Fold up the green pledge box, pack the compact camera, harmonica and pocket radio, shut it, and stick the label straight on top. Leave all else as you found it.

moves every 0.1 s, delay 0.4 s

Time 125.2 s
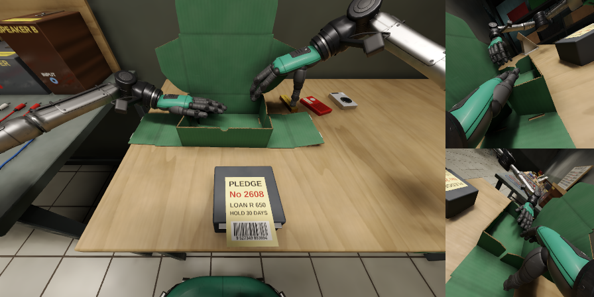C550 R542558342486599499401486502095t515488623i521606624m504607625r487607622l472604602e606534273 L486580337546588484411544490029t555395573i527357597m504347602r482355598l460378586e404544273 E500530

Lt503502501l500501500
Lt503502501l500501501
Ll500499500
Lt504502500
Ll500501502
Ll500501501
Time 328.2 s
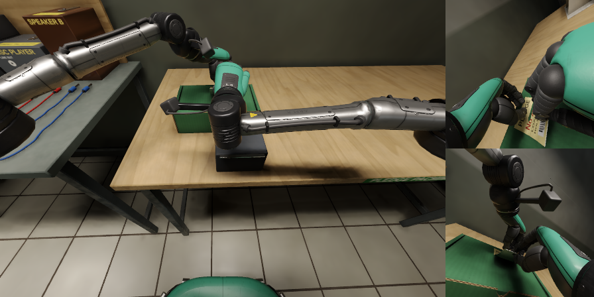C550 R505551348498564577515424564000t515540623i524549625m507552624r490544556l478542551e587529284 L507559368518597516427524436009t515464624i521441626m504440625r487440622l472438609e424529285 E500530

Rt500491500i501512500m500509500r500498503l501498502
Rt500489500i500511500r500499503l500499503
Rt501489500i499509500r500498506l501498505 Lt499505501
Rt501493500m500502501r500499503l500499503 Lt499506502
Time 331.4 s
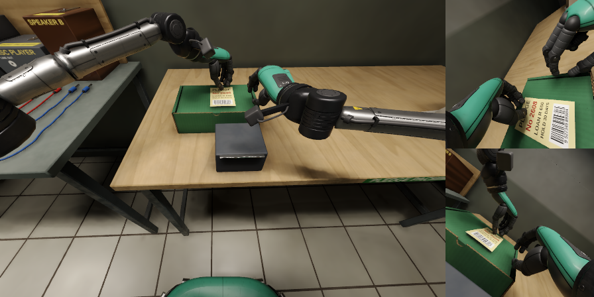C550 R528555347484574565483433572017t515530625i524563625m507563625r490540566l478539560e617527261 L507559369518597516427524436010t515466624i521441626m504440625r487440622l472438609e424529285 E500530

R500501502
hold
R500501501 L500507500t499508502
hold
hold
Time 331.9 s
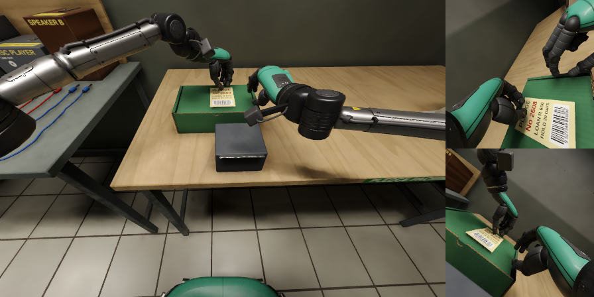C550 R528556347484574565483433572017t515530625i524563625m507563625r490540566l478539560e617527261 L507559369519597516427524436010t515466624i521441626m504440625r487440622l472438609e424529285 E500530

R500505501
R500511501
R500513501
R500512500
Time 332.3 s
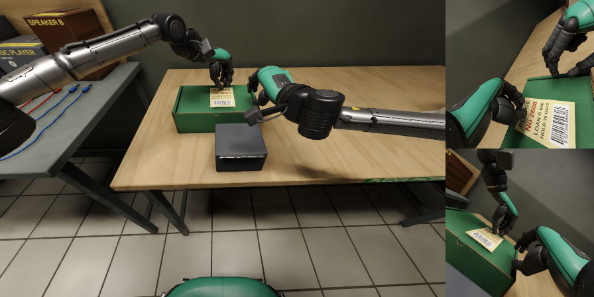C550 R528556347484574565483433572017t515530625i524563625m507563625r490540566l478539560e617527261 L508559369519597516427525436010t515466624i521441626m504440625r487440622l472438609e424529285 E500530

R500512501
R500510502t500493501 Lt500509502
R500508503t499489502 Lt501509502
R500508503t499487503 L499508501
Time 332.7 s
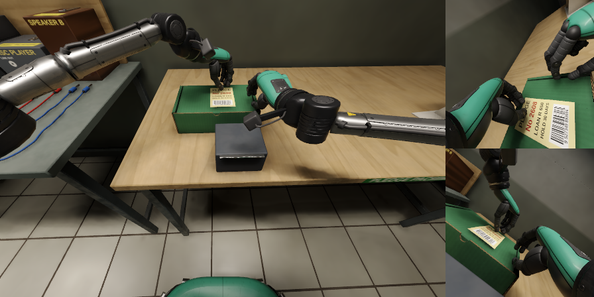C550 R528559347484574565483433572015t515533624i524563625m507563625r490540566l478539560e617528262 L508559369518597516427524436010t514466624i521441626m504440625r487440622l472438609e424529285 E500530

Rt499485504 Lt502509502
Rt499483504
Rt499481505 Lt502510502
Rt500480505
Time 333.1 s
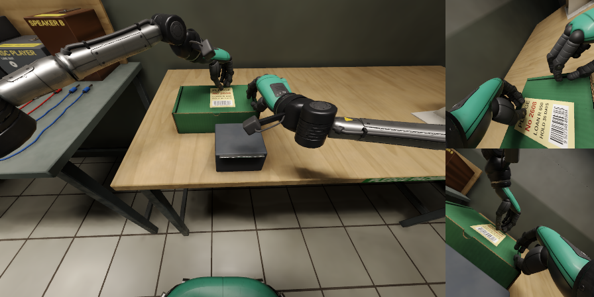C550 R528560347484574566483432572009t515539621i524563625m507563625r490540566l478539560e617530262 L508559369518597516427525436010t514465624i521441626m504440625r487440622l472438609e424529285 E500530

Rt500478505 L500508500
R500510503t500477504 L500507491t502511502
Rt500475504 L501508480t503511502
Rt499474503 L502508473
Rt499473503 L503508471t504511502
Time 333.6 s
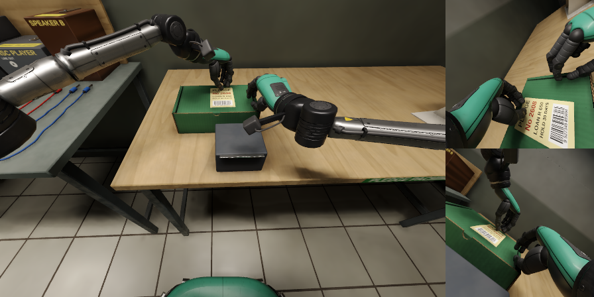C550 R528560347484573566483432571010t515538623i524563625m507563625r490540566l478539560e617530262 L507559369519597516427525436009t514465624i521441626m504440625r487440622l472438609e424529285 E500530

Rt499471503 L504508470499500500500
Rt500470503 L505507472
R500511502t500469503 L512507483499500501500
R500511502t500469503 L519506498t503509502
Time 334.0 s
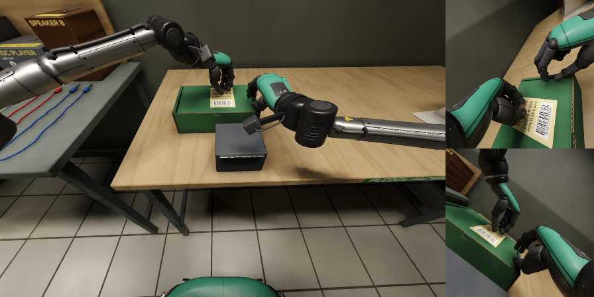C550 R528560347484573566483432571011t515537623i524563625m507563625r490540566l478539560e617530262 L508559360518597517427525436010t514465624i521441626m504440625r487440622l472438609e419529283 E500530

Rt500468503 L516506514
Rt500467503 L508507525499500500500t504503501
R500511501t500466503 L501508531t503497500
Rt500466502 L499508534t499494500
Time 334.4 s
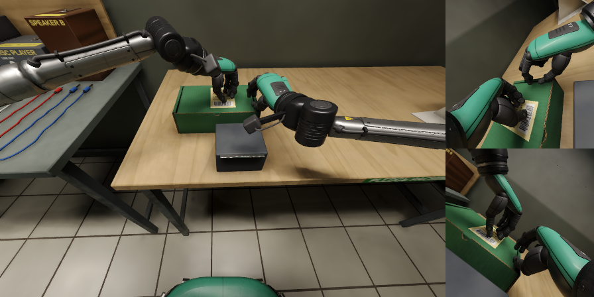C550 R528559347484573566483432571013t515535623i524563625m507563625r490540566l478539560e618530262 L511559351518597517427525436015t514470625i521441626m504440625r487440622l472438609e414528281 E500530

Rt500465502 L497507534t496493500
Rt500464501 L495506531t494494499
R500511501t499464501 L486505521t493496499
L476506510t493498499
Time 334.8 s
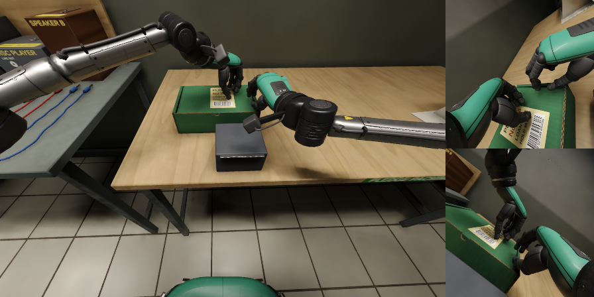C550 R528559347484573567483432571014t515534624i524563625m507563625r490540566l478539560e617529262 L514559360518597516427524436019t521474626i521441626m504440625r487440622l472438609e422528285 E500530

R500510500 L472506499t493500500
L476505491t494503500
L486505482t496506501
L495505475t498507502
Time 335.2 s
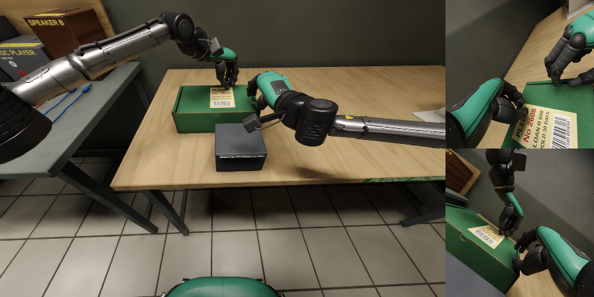C550 R528559347484573566483432571015t516533623i524563625m507563625r490540566l478539560e617529262 L510559370518597516427524436008t518464624i521441626m504440625r487440622l472438609e428530286 E500530

R500510500 L501506471t500508502
Rt498466501 L502506470t501508502
L502506471t503509502
L502507474t504509502
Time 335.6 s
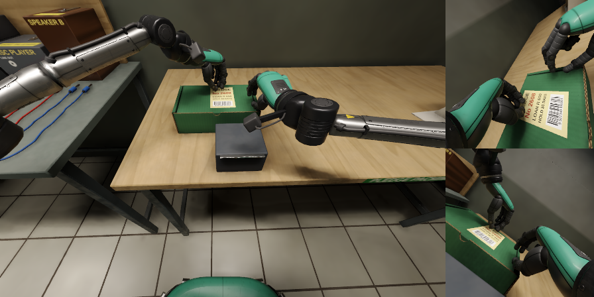C550 R528558347484573566483432571016t516532623i524563625m507563625r490540566l478539560e617529262 L502559364518597517428525436006t512461623i521441626m504440625r487440622l472438609e418532283 E500530

L502507483t504509502
R500510499 L501506493t505510502
Lt505510503
Lt505510503
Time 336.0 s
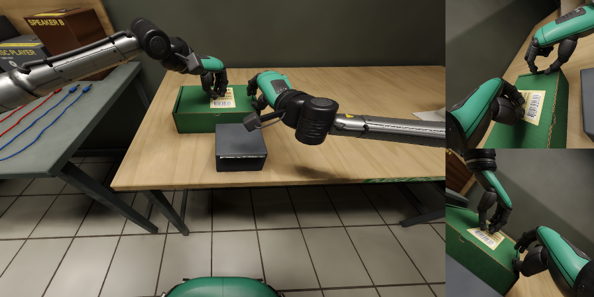C550 R528558347484573566483432571017t516531623i524563625m507563625r490540566l478539560e617529262 L503560353518597518428525436007t511463623i521441626m504440625r487440622l472438609e411532278 E500530

R500509499t498463500i500505500m500505500 L501505499t505513503i500497500m500497500r500498500l500497500
R500496500495500499500t498456498i500511501m500511500 L501493499499499501500t505520502i500492500m500492500r500492500l500492500
R501479500491501498500t499451496i500515501m500515500 L499478499498497501500t505528501i500487500m500487500r500490500l500490500
R508466494488501497500t500457494i500512500m500512500e503473492 L490466495498496500500t502525499i500484500m500484500r500484500l500486500e495482496
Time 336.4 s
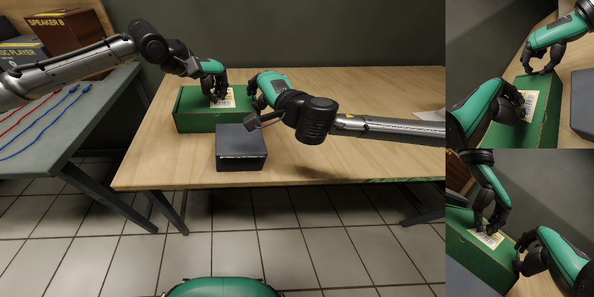C550 R528558347484573566483432571017t516531623i524563625m507563625r490540566l478539560e617529262 L503560350518597518428525436008t513464624i521441626m504440625r487440622l472438609e409532277 E500530

R517459485487501497500t501475494e509469482 L478463488498495501500t498513498i500482499m500483500r500482500l500483500
R527459475487501497500t501504501e515476473 L466473479499494501500t497503499i500487500m500487500l501488500
R533467468486501497500t501522505i500501500 L458486474499495501500r500492500l501495500
R536475467486501497500t498526504 L454496474498495501500t498498500l500496500
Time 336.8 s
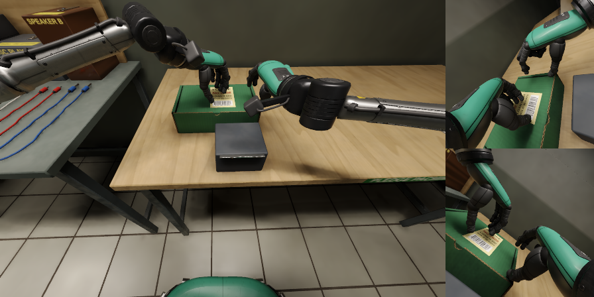C550 R528552346486579560483438577064t517496624i524576626m507576625r490540566l478539560e617525261 L502553349517597516429523433041t518486626i521430626m504430625r487431622l472429609e409530277 E500530

R536477467486501497500t498521501 L453497475497495501500
R537478467486501497500 L453497474497495501500
R536478467486501497500 L453496473498495502500
R533479470487501497500 L453496472498495502500l500499499
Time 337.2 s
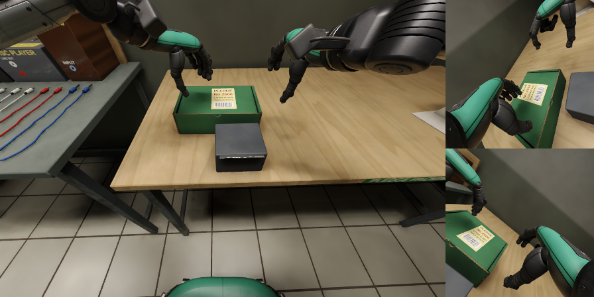C550 R540538335490589544482455588067t517497624i524580625m507580625r490540566l478539560e622517251 L487544340514598516434522428063t516493624i521415626m504415625r487415622l473415610e399525269 E500530

R529482474488501497500 L453496473497494501500
R524486479490501497500 L453497474497494501500l500498499
R519489484493501498500 L454497475497495502500
R511494491496501499500 L458497477498496502500l499497499
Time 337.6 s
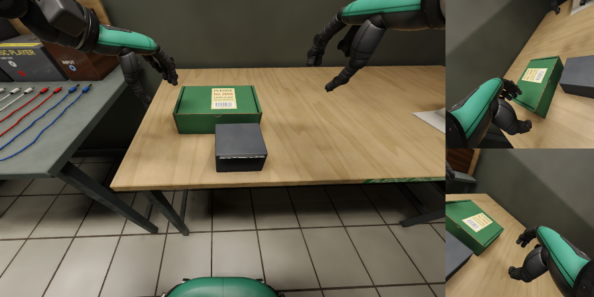C550 R556529321494596526482473595052t515513624i524580625m507580625r490540566l478539560e628517238 L467543329511598515440519422062t515492624i521415626m504414625r487414622l472411609e387526253 E500530

R505498497 L464497479498496501500
R501500500499500499500 L471498483498497501500
L477499488498498501500
L487499493499499500500
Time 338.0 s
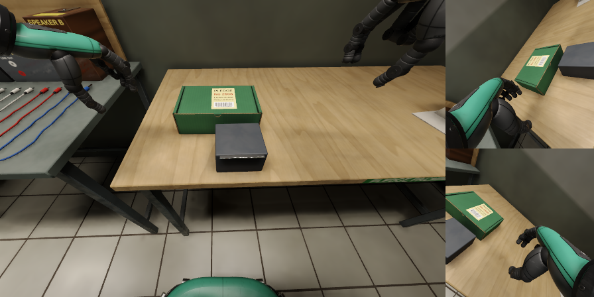C550 R565524312497599515483485597052t515513624i524580625m507580625r490540566l478539560e630518233 L447541319509599513446516417062t515492624i521415626m504414625r487414622l473413610e379527235 E500530

L495500497
hold
hold
L500499500
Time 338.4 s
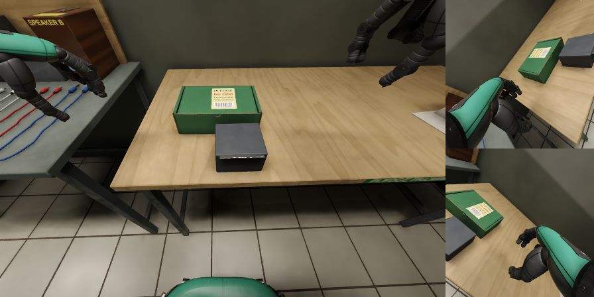C550 R565524311498599513483486598052t515513624i524580625m507580625r490540566l478539560e630518233 L436540312507599512450514415062t515492624i521415626m504414625r487414622l473414610e376528222 E500530

R500494499e500498501 L500493499e500495500
R501484498501500500500e499493503 L500484498501500501500e500484498
R501475497e498487503 L500475498e500475496
R500472497e497484505 L500471498e501472497
R500474499e496485507 L500474499e501474499
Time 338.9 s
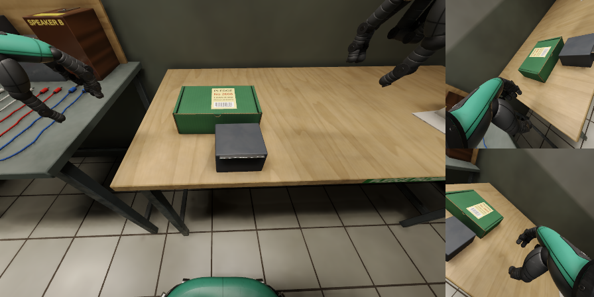C550 R565524311498599513483486598052t515513624i524580625m507580625r490540566l478539560e630518233 L435540312507599512450514415062t515492624i521415626m504414625r487414622l473414610e376528221 E500530

R500479502e496488506 L500479501e501477499
R500485502e496490505 L500484502e501480499
R500488502e496495506 L500488502e501482499
R501494502499500500500e496499505 L500494502499500500500e501484498
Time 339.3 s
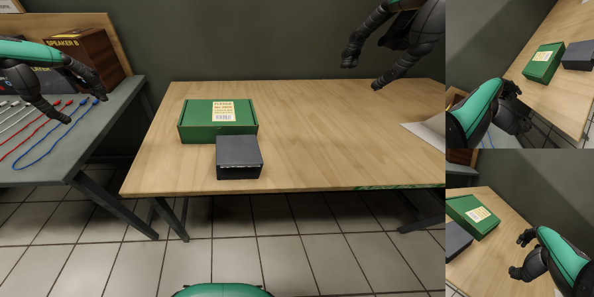C547 R565524315498599515483485597052t515513624i524580625m507580625r490540566l478539560e629523239 L435540316507599513450514415062t515492624i521415626m504414625r487414622l473414610e377529225 E500530

R500500502e497501503 L500499501e500489497
Le500496498
Le500500499
Le500501499
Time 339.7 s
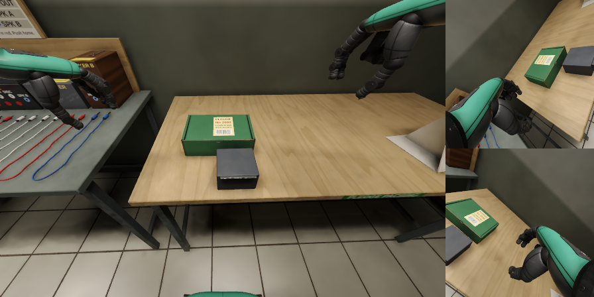C544 R565527321498599514483486597052t515513624i524580625m507580625r490540566l478539560e628530246 L436543321507599512449514415062t515492624i521415626m504414625r487414622l473414610e377531230 E500530

L500499500
hold
hold
B501497500
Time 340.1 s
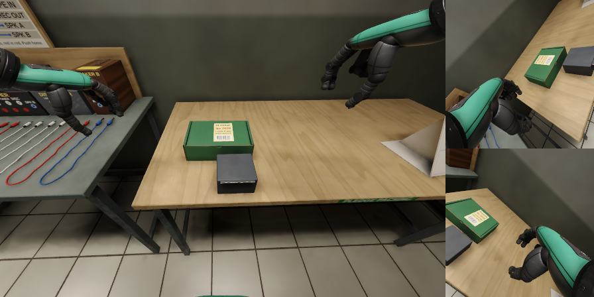C543 R565531323498599513483487598052t515513624i524580625m507580625r490540566l478539560e627534249 L436547323507599511449513415062t515492624i521415626m504414625r487414622l473414610e377532231 E500530

B503490501
B505481501
B507471501
B510461502
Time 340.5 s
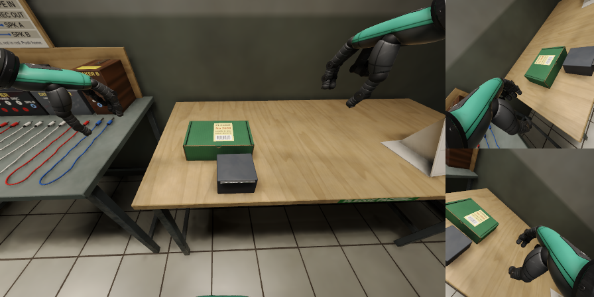C543 R565530323498599513483486598052t515513624i524580625m507580625r490540566l478539560e627534249 L436547323507599511449513415062t515492624i521415626m504414625r487414622l473414610e377532231 E500530

B513453503
B514446503
B515441503
B517436503
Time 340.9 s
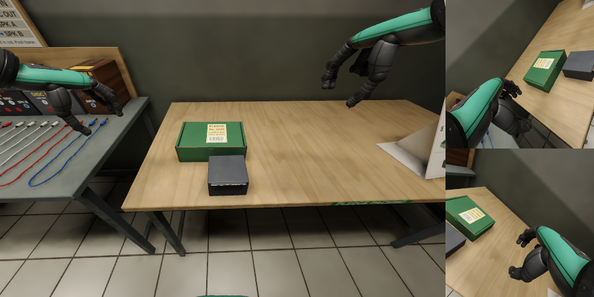C543 R565530323498599513483486598052t515513624i524580625m507580625r490540566l478539560e626534248 L436547323507599511450514415062t515492624i521415626m504414625r487414622l473414610e376532231 E500530

B518433503
B518432503
B518433503
B517434503
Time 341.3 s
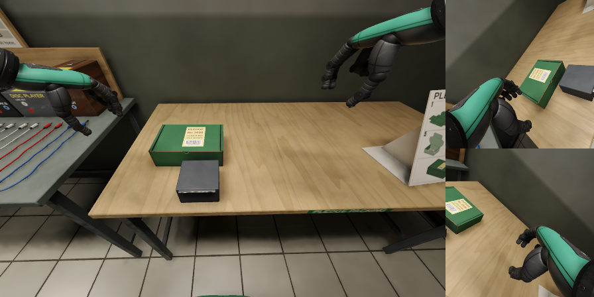C543 R565530323498599513483486598052t515513624i524580625m507580625r490540566l478539560e624534248 L436547323507599511449513415062t515492624i521415626m504414625r487414622l473414610e374532230 E500530

B516438504
B515443503
B514449502
B512457502
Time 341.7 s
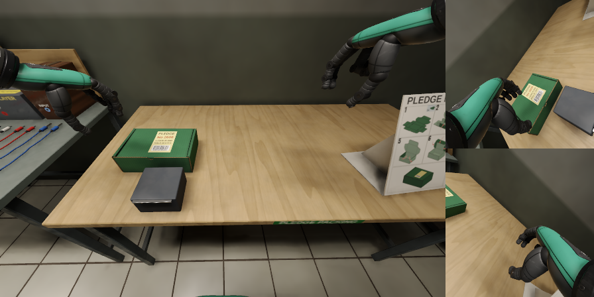C543 R565530323498599513483486598052t515513624i524580625m507580625r490540566l478539560e623534248 L436547323507599511449513415062t515492624i521415626m504414625r487414622l473414610e373532230 E500530

B509466502
B506475501
B504484501
hold
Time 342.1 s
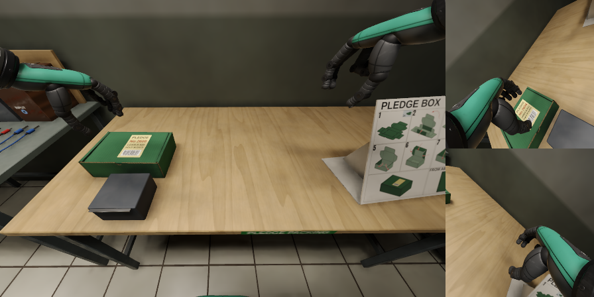C543 R565531323497599513483486598052t515513624i524580625m507580625r490540566l478539560e624534248 L436547323506599511449513415062t515492624i521415626m504414625r487414622l473414610e374532230 E500530

hold
hold
hold
hold
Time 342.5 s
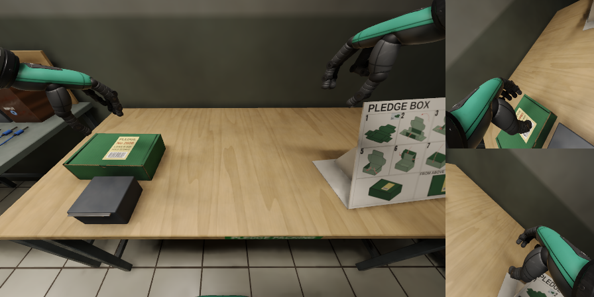C543 R565531323497599513483486598052t515513624i524580625m507580625r490540566l478539560e626534249 L436547323506599511449513415062t515492624i521415626m504414625r487414622l473414610e376532231 E500530

hold
hold
hold
E496499
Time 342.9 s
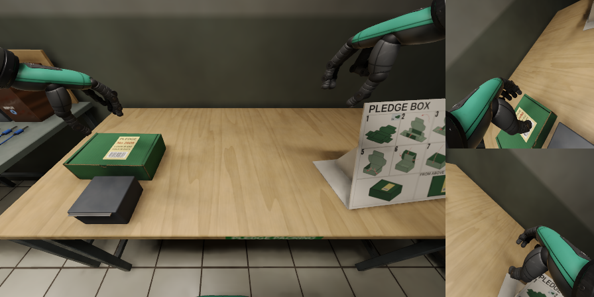C543 R565530323498599513483486598052t515513624i524580625m507580625r490540566l478539560e627534249 L436547323507599511449513415062t515492624i521415626m504414625r487414622l473414610e377532231 E500530

E476494
E445486
E411477
E389471
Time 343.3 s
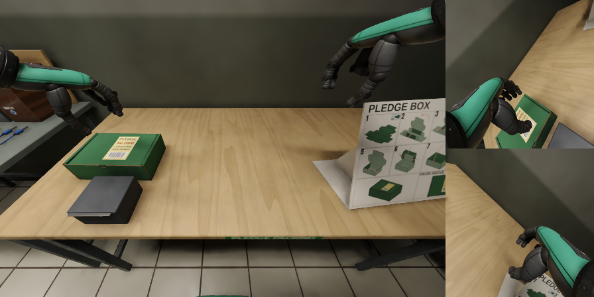C543 R565530323498599513483486598052t515513624i524580625m507580625r490540566l478539560e627534249 L436547323507599511450513415062t515492624i521415626m504414625r487414622l473414610e377532231 E500530

E386471
E404475
E437484
hold
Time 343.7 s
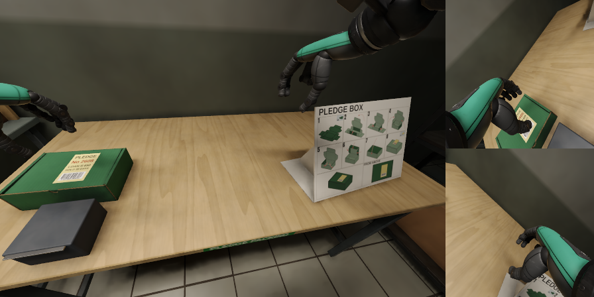C540 R541532334495599513461486591052t515513624i524580625m507580625r490540566l478539560e618535276 L415548304504599513470513405062t515492624i521415626m504414625r487414622l473414610e379533201 E486526

hold
hold
hold
hold
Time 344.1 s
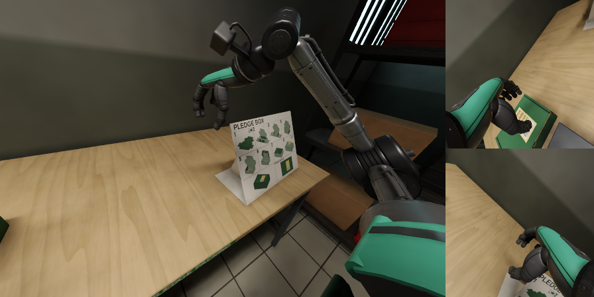C532 R499535339490599510430486570052t515513624i524580625m507580625r490540566l478539560e592538313 L392551265499599513507513401062t515492624i521415626m504414625r487414622l473414610e397536155 E464520

hold
R512500513499500499500t500501500i500498500m500498500
R525500527497501497500t500502500i500499500
R533500535496501496500t500509500i499496500m499495499r500500498l501501498
R535500537496501496500t500501500i500499500m500499500r499500500l501500500
R535500538496502496500t500508499i500495499m500496499r500500499l500500499
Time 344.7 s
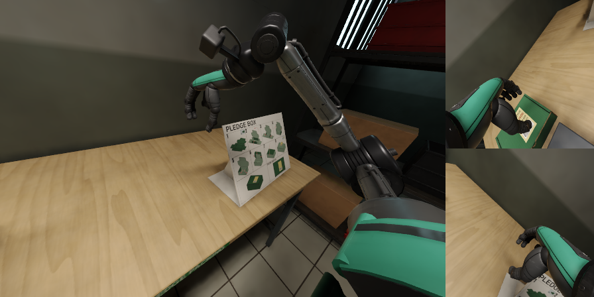C531 R496535339490599509428486568052t515513624i524580625m507580625r490540566l478539560e590538316 L391551262499599513510513401062t515492624i521415626m504414625r487414622l473414610e399536153 E463520

R535500538497502496500t500498500i501500500m500501500r500500501l500500501
R535500538497501496500i500501500
R535500537496501495500
R535501537496501495500
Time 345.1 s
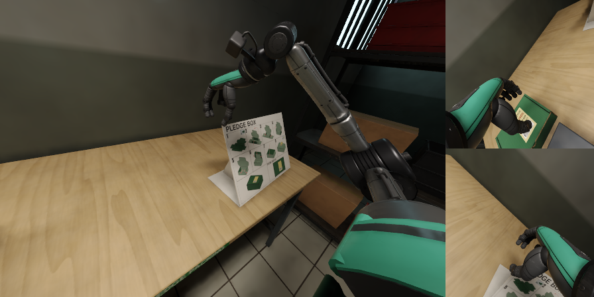C531 R508535351495600504429494570043t515518624i523577625m506576625r490540565l479539559e594538313 L391551262499599513510513401062t515492624i521415626m504414625r487414622l473414610e399536153 E463520

R535501538497502495500e492495505
R534501538497502496500
R534500537497501496500
R531501534497501496500
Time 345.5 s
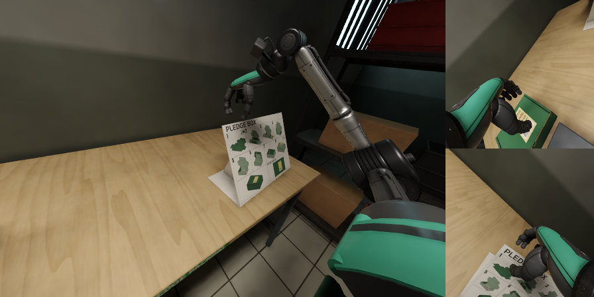C531 R524535367501600498430502571045t515517624i524577625m506577625r490540566l479539560e594538313 L391551262499599513510513401062t515492624i521415626m504414625r487414622l473414610e399536153 E463520

R528500531497501496500
R523500526498501496500
R518500520499501497500
R511500511
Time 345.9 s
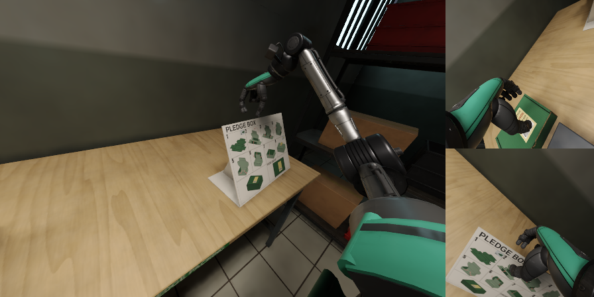C531 R538536383506599492431511572045t515516624i524578625m506577625r490540566l479539560e589536316 L391551262499599513510513401062t515492624i521415626m504414625r487414622l473414610e399536153 E463520

hold
R500499500501500499500
hold
R500501500t500502500i500498500m500498500
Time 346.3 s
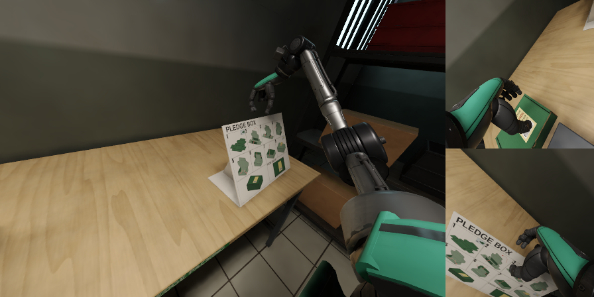C531 R549536394511599487433517572045t515516624i524578625m506577625r490540566l479539560e581532319 L391551262499599513510513401062t515492624i521415626m504414625r487414622l473414610e399536153 E463520

R500513500t500504500i500499500m500499500
R500524501t501510499i500496500m500496500r500500498l500500498
R499528501t500502500i500499500m500500501r500501500l501500500
R499526501t500498500m500500501r500500501l500500501
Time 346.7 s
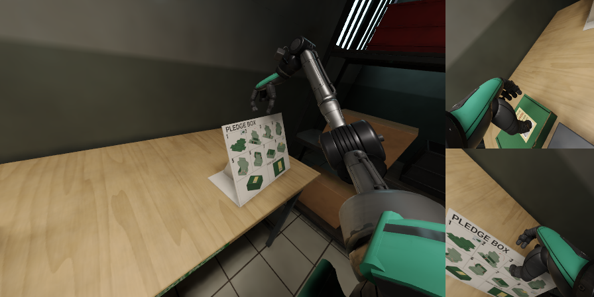C531 R550536395512599487433517572045t515516624i524578625m506577625r490540566l479539560e581532319 L391551262499599513510513401062t515492624i521415626m504414625r487414622l473414610e399536153 E463520

R499521500l500500501
R500515500
R500508500
hold
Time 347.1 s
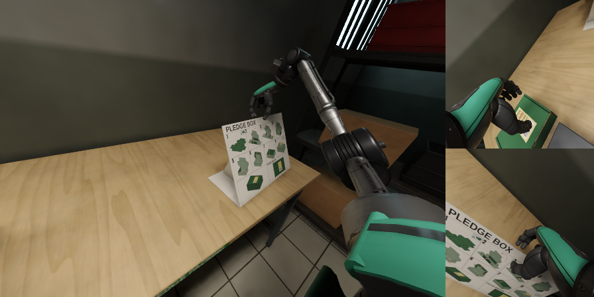C531 R550544395512599488433517572036t516523624i524575625m506575625r490540565l479539559e584536318 L391551262499599513510513401062t515492624i521415626m504414625r487414622l473414610e399536153 E463520

hold
hold
hold
hold
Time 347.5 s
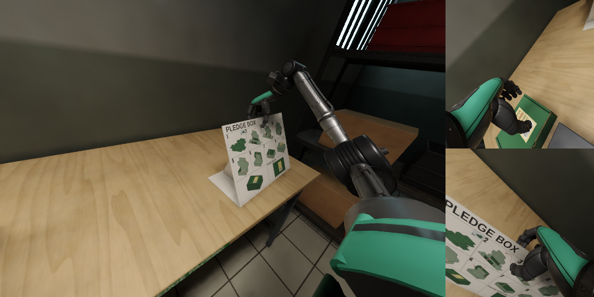C531 R549551395512599487433517572041t515519624i524575625m506576626r490540566l478539560e587539317 L391551262499599513510513401062t515492624i521415626m504414625r487414622l473414610e399536153 E463520

R501499499
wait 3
Rt500505500i500496500m500494499
hold
Ri500496500m500494499
